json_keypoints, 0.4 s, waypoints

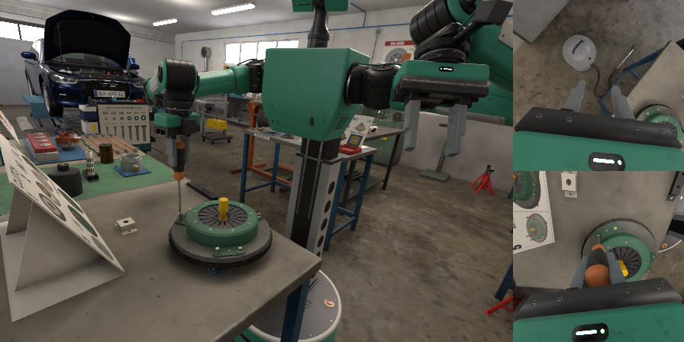R 582 -65 237, 0 -1 -100, -98 -18 0, 29. L 502 456 384, 43 21 -88, 42 -91 0, 45. Base. Camera 948 489 445, -74 -59 -33, -64 76 9
{"right": {"points": [581.3, -63.8, 357.0, 605.9, -60.2, 237.0, 557.6, -69.0, 236.9]}, "left": {"points": [450.4, 430.9, 489.4, 516.2, 426.2, 384.0, 488.6, 485.2, 384.2]}, "base": [0.0, 0.0, 0.000]}

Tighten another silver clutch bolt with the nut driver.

{"right": {"points": [580.9, -63.9, 365.0, 591.7, -65.0, 245.1, 571.3, -65.3, 245.0]}, "left": {"points": [450.2, 430.7, 489.5, 516.1, 426.1, 384.1, 488.4, 485.0, 384.3]}, "base": [-0.1, -0.2, 0.000]}
